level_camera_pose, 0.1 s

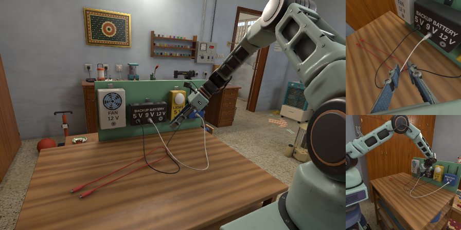R 28 319 790, -63 77 -2, -3 -1 100, 26. Base. Camera 470, 2 33 94, 100 -6 0
R507580448437577498497499600026 B500500500

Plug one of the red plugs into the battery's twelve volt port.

R496581437440578483472500596026
